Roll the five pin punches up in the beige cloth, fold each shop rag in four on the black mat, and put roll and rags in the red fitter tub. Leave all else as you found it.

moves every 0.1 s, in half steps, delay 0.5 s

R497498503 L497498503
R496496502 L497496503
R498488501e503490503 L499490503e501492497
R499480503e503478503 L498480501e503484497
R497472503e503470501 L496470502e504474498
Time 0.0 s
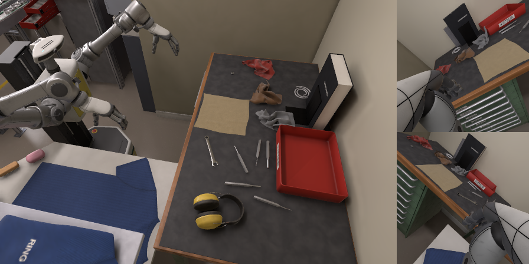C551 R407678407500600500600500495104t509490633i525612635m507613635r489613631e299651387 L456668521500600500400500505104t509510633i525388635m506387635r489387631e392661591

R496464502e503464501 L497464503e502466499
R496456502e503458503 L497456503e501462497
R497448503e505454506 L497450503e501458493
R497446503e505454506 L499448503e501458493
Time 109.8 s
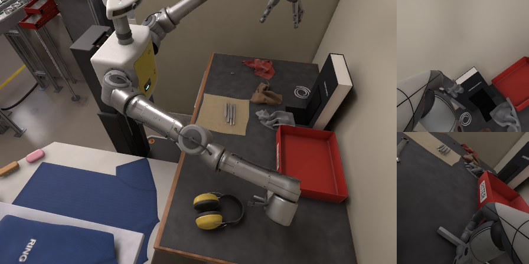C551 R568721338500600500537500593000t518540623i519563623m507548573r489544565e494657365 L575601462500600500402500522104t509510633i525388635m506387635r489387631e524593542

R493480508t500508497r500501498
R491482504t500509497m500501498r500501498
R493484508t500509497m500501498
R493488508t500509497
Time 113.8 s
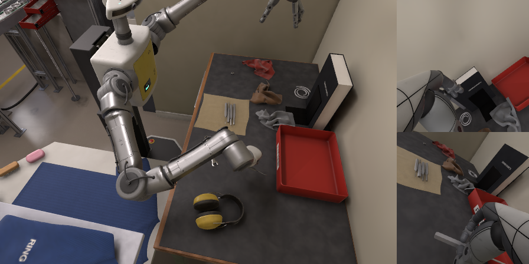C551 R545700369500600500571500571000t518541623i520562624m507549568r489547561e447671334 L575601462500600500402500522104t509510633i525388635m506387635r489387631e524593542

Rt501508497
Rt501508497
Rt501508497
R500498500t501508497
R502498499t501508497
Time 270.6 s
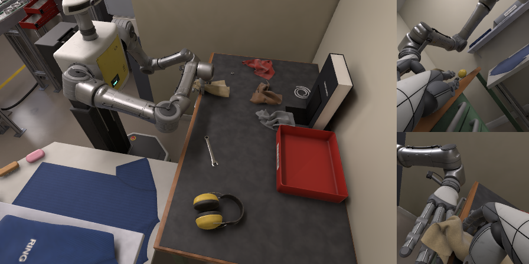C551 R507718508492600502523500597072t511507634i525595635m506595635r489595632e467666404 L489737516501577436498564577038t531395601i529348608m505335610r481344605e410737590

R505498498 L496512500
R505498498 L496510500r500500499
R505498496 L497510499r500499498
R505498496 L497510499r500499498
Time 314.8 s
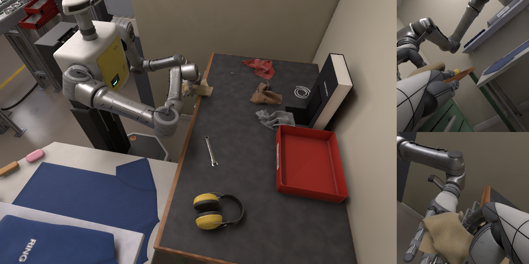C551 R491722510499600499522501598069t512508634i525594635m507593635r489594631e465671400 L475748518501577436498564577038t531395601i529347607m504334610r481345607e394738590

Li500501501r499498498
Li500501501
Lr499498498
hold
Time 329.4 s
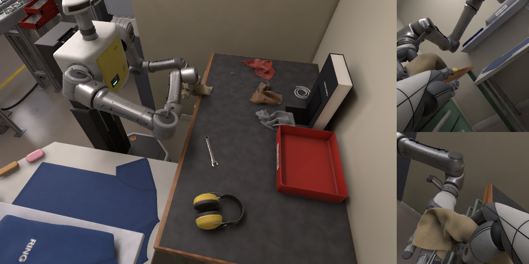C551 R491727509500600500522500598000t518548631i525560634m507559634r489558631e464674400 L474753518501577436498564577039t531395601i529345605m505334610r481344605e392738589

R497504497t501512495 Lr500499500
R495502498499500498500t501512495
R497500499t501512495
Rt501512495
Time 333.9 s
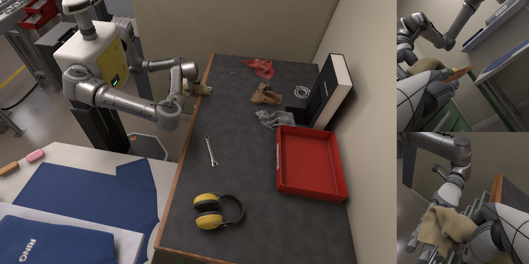C551 R491728508498598480521520596000t518549631i525561634m507559634r489558631e469666409 L473753518501577436498564577039t530395601i529345605m505334610r481344605e391738589

R497494497486500504500t500512495 L497494499
R497492497486500502500t500512495
R497492497484500503500t500512495 L497496499
R498492496484500503500t500512495e507474534 L496496500
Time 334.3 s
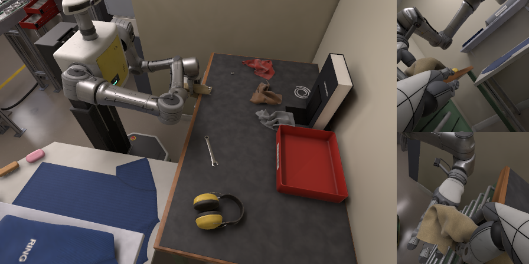C551 R490728507495595469521532592000t518549631i525561634m507559634r489558631e471662415 L473752518501577436498564577039t531395601i529345605m505334610r481344605e391738589

R497490497485500500500t500512495 L496494500
R497490497485502500500t500512495
R497492497486502502500t500512495 L497496499
R497492499486500502500t500512495 L497496499
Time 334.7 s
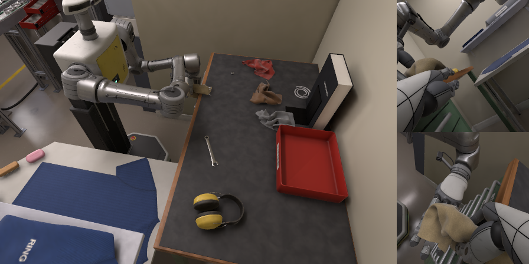C551 R490727506492590458520543588000t519549631i525561634m507559634r489558631e472658421 L473751518501577436498564577039t531395601i529345605m505334610r481343605e391738590

R497490499486500502500t500512495 L497494499
R496490500484500503500t500512495 L496494500
R497492497483500501500t500512495
R497492497485500500500t500512495 L497496499
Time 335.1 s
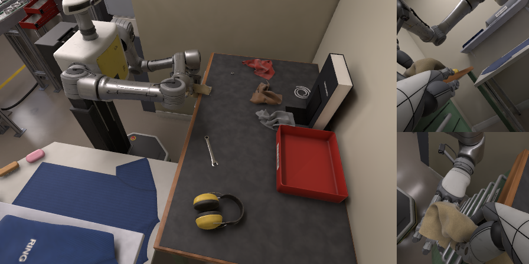C551 R490725505490585448520553582000t519549631i525561634m507559634r489558631e473653427 L472751518501577436498564577039t531395601i529345605m505334610r481343605e391737590

R497490497486500502500t500512495 L497494499
R497490497486500502500t500512495
R497490499485500500500t500512495r500496498 L497496499
R496488500485500500500t500512495r500495498 L497496497
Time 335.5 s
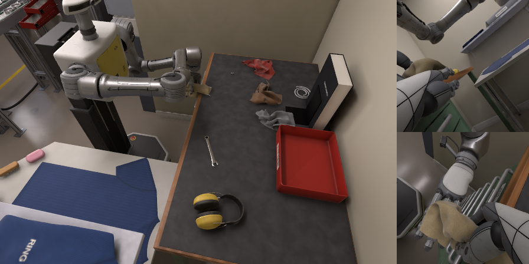C551 R489724505488577438518563575000t519549631i525561635m507559634r489559632e473651434 L472750518501577436498564577039t531395601i529345605m505334610r481343605e391737590

R497488499485502500500t500511495 L497494499
R495490498487502501500t500511495r500496498
R497490497489500501500t500511495 L497496499
R497490499491500500500t500511495 L497496497
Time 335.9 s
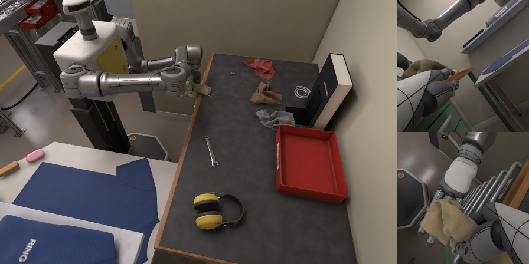C551 R489723504487569429517572567000t519550631i525561635m507560634r489560632e473649440 L472750518501577436498564577039t530395601i529345605m505334610r481343605e391737590

R498492501493500499500t500511495
R497494499t500511495r500497499
Rt500511495
Rt500511495
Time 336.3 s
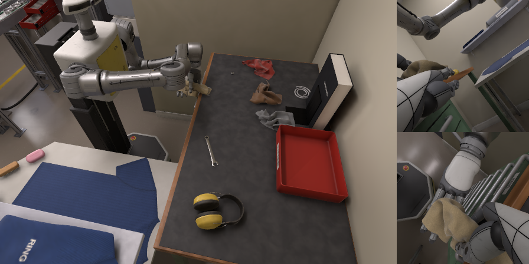C551 R489721504485561422517579559000t519550631i525561635m507560634r489560632e472648446 L472749519501577436498564577039t531395601i529345605m505334610r481343605e391737590

Rt500511495
Rt500511495
Rt500511495
Rt500511495
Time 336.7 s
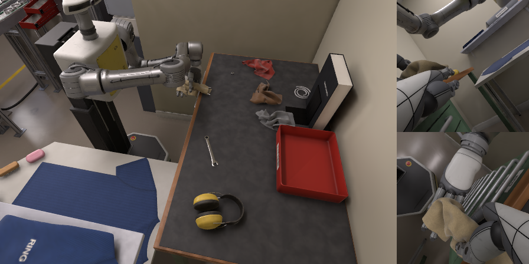C551 R489720504485557419516582555000t519550631i525561635m507560634r489560631e472647448 L472749518501577436498564577039t531395601i529345605m505334610r481343605e391737590

Rt500511495
Rt500511495
Rt500511495
R497494499t500511495 L497496499
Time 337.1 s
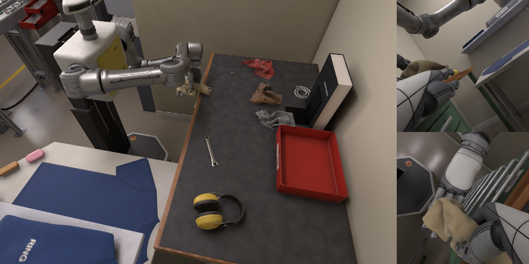C551 R489720503485557419516582555000t519550631i525561635m507560634r489560632e472647448 L472749518501577436498564577039t530395601i529345605m505334610r481343605e391737590

R497492499t500511495
R497490499499500498500t500511495 L497494499
R497488499t500511495 L497492499
R498486501501500497500t500511495 L497490499
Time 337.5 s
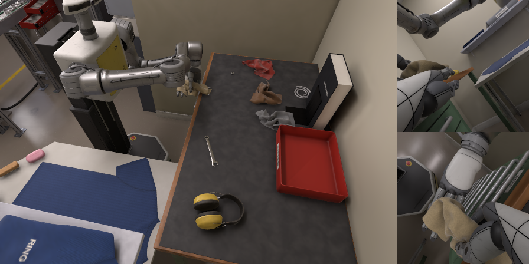C551 R489720503485557419516582555000t519550631i525561635m507560634r489560632e472647448 L472749518501577436498564577039t531395601i529345605m505334610r481343605e391737590

R499484498t500511495 L497488499
R499482498500500496500t500511495 L499486498
R497482499t500511495 L499486498
R497482499t500511495 L497486499
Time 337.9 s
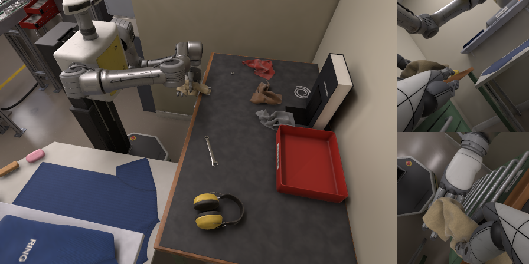C551 R489719503485557419516582555000t519550631i525561635m507560634r489560632e472646449 L472748518501577436498564577039t531395601i529345605m505334610r481343605e391737591

R497482499501500497500t500511495 L497488499
R499482498t500511495 L497488497
R499484498t500511495 L497488497
R497488499499500498500t500511495 L497490499
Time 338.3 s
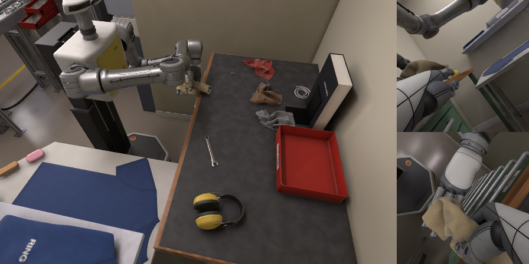C551 R489717503486557419518582554000t519550631i525561635m507560634r489560632e472644448 L472746518501577436498564577039t531395601i529345605m505334610r481343605e391737591

R497490499t500511495
R497492499501500497500t500511495 L497496499
R497494499t500511495
Rt500511495
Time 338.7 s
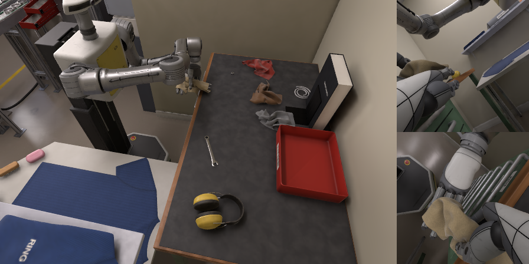C551 R489714503486557419518582555000t519550631i525561635m507560634r489560632e472643448 L472743518501577436498564577039t531395601i529345605m505334610r481343605e392736592

Rt500511495
Rt500511495
Rt500511495
Rt500511495
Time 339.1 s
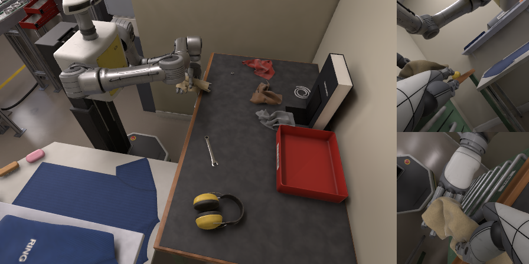C551 R489712503487557419519582554000t519550631i525561635m507560634r489560632e472642448 L472743518501577436498564577039t531395601i529345605m505334610r481343605e392736592

Rt500511495
Rt500511495
Rt500511495
Rt500511495
Rt500511495
Rt500511495
Rt500511495
Rt500511495
Rt500511495
Rt500511495
Rt500511495
Rt500511495
Rt500511495
Rt500511495
Rt500511495
Rt500511495
Rt500511495
Rt500511495
Rt500511495
Rt500511495
Rt500511495
Rt500511495
Rt500511495
Rt500511495
Rt500511495
Rt500511495
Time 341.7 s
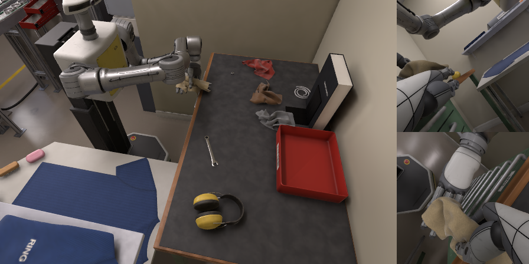C551 R489712503487557419519582554000t519550631i525561635m507560634r489560632e472642448 L472743518501577436498564577039t531395601i529345605m505334610r481343605e392736592

Rt500511495
Rt500511495
Rt500511495
Rt500511495
Rt500511495
Rt500511495
Rt500511495
Rt500511495
Rt500511495
Rt500511495
Rt500511495
Rt500511495
Rt500511495
Rt500511495
Rt500511495
Rt500511495
Rt500511495
Rt500511495
Rt500511495
Rt500511495
Rt500511495
Rt500511495
Rt500511495
Rt500511495
Rt500511495
Rt500511495
Rt500511495
Rt500511495
Rt500511495
Rt500511495
Rt500511495
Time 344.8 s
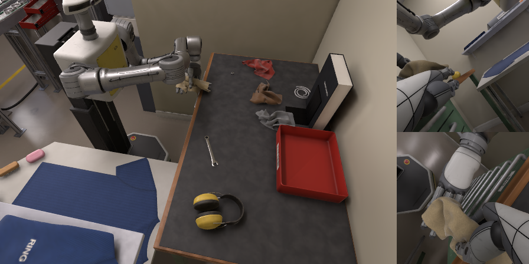C551 R489712503487557419519582554000t519550631i525561635m507560634r489560632e472642448 L472743518501577436498564577039t531395601i529345605m505334610r481343605e392736592

Rt500511495
R497494499t500511495
R499492498t500511495
R502490499t500511495
R504486498t500511495
R505482498t500511495
R509480496t500511495
R514480496t500511495
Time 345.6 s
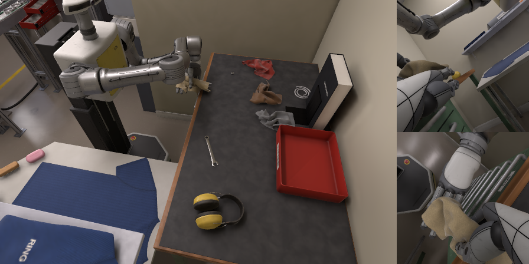C551 R489712503487557419519582554000t519550631i525561635m507560634r489560632e472642448 L472743518501577436498564577039t531395601i529345605m505334610r481343605e392736592

R519482498t500511495e498488510
R523484498t500511495
R525488497t500511495
R526490499t500511495
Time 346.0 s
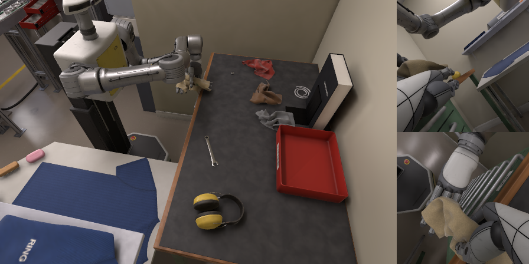C551 R491709503487557419519582554000t519550631i525561635m507560634r489560632e472641447 L472743518501577436498564577039t531395601i529345605m505334610r481343605e392736592

R526492499t500511495
R526494499t500511495
R525494502t500511495e497502523
R526494508t500511495e493492534
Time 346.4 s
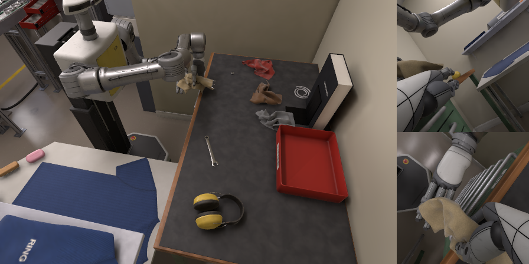C551 R496707503487557419519582554000t519550631i525561635m507560634r489560632e471639449 L472743518501577436498564577039t530395601i529345605m505334610r481343605e392736592

R523494512t500511495
R520496515t500511495
R517496519t500511495
R512496517t500511495e493520534
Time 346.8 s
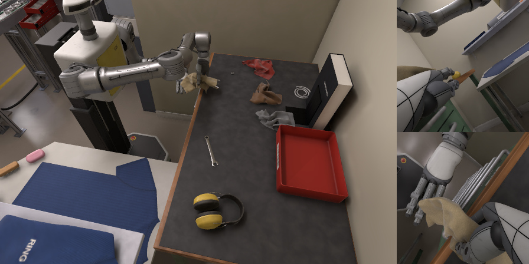C551 R502707503486557419519582554000t519550631i525561635m507560634r489560632e471640452 L472743518501577436498564577039t531395601i529345605m505334610r481343605e392736592

R504496509t500511495
R498496501t500511495
Rt500511495
Rt500511495
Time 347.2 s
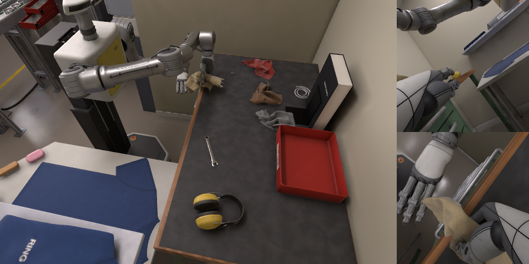C551 R508706506486557419519582554000t519550631i525561635m507560634r489560632e469640459 L472743518501577436498564577039t531395601i529345605m505334610r481343605e392737592

Rt500511495
Rt500511495
Rt500511495
Rt500511495
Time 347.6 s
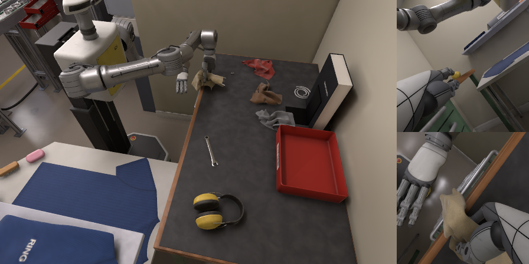C551 R509706508487557419519582554000t519550631i525561635m507560634r489561632e469642461 L472743518501577436498564577039t531395601i529345605m505334610r481343605e392736592

Rt500511495
Rt500511495
Rt500511495
Rt500511495
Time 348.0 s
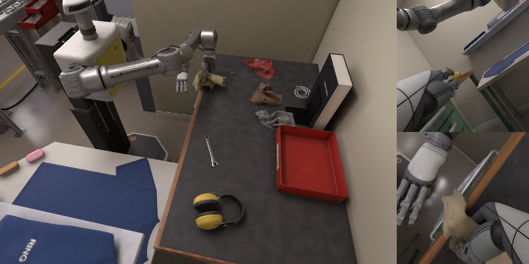C551 R509706508487557419519582554000t519550631i525561635m507560634r489561632e469642461 L472743518501577436498564577039t530395601i529345605m505334610r481343605e392736592

Rt500511495
Rt500511495
Rt500511495
Rt500511495
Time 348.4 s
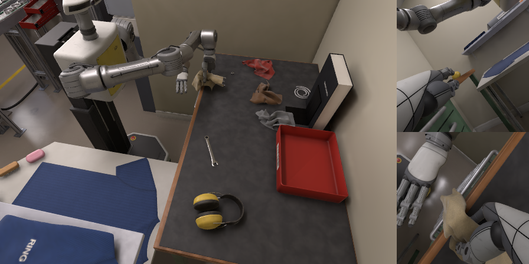C551 R509706508487557419519582554000t519550631i525561635m507560634r489561632e469642461 L472743518501577436498564577039t531395601i529345605m505334610r481343605e392736592

R497498499t500511495
R497502499501500497500t500511495e499498507
R497508499t500511495e497498508 Le503504492
R497510499501500497500t500511495e499506507
R497514499500500496500t500511495e499508507
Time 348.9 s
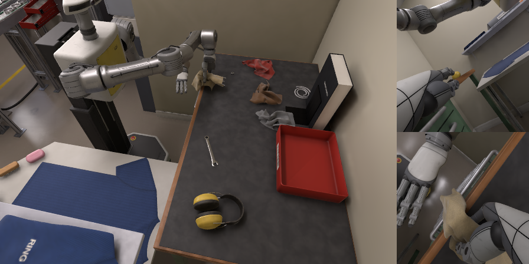C551 R509706508487557419519582554000t519550631i525561635m507560634r489561632e469642461 L472743518501577436498564577039t530395601i529345605m505334610r481343605e392736592

R499512498t500511495 L499496498
R497510499t500511495
R497506499t500511495
R497502499501500497500t500511495
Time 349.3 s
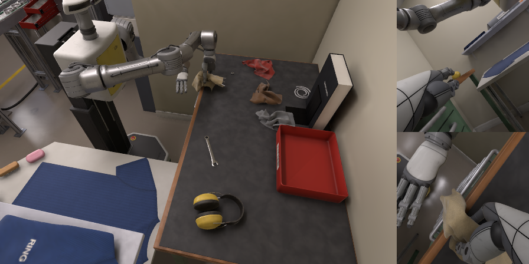C551 R509708508487557419519582554000t519550631i525561635m507560634r489561632e468642461 L472743518501577436498564577039t531395601i529345605m505334610r481343605e392737591

Rt500511495
Rt500511495
Rt500511495
Rt500511495
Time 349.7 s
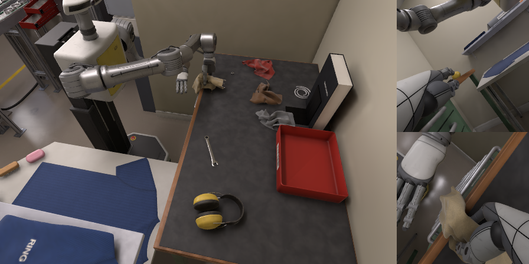C551 R510712508488557418521582554000t519550631i525561635m507560634r489561632e468643462 L472742518501577436498564577039t531395601i529345605m505334610r481343605e392737591

Rt500511495
Rt500511495 L495498498 B501501500
Rt500511495 L489498496 B503502500
Rt500511495 L489498496 B504502500
Rt500511495 L489498496 B505503500
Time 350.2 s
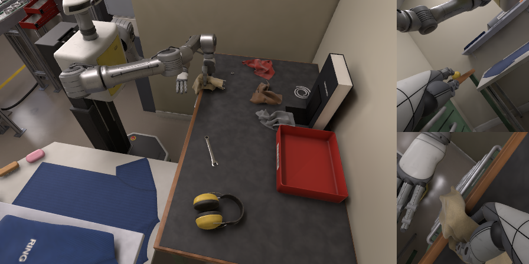C551 R510712508488557418521582554000t519550631i525561635m507560634r489561632e468643462 L472742518501577436498564577039t530395601i529345605m505334610r481343605e392737591

Rt500511495 L484498494 B506503500
Rt500511495 L481498493 B506504500
Rt500511495 L481500493 B507504500
Rt500511495 L480498494 B508505500
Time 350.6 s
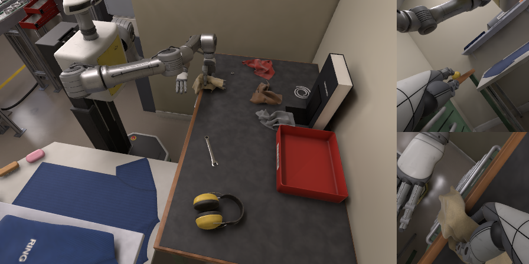C551 R511712508488557418521582554000t519550631i525561635m507560634r489561632e469643462 L472742518502577436498564577039t531395601i529345605m505334610r481343605e392737591

Rt500511495 L479498492 B508505500
Rt500511495 L479498492 B509505500
Rt500511495 L477498493 B509505500
Rt500511495 L479498492 B509506500
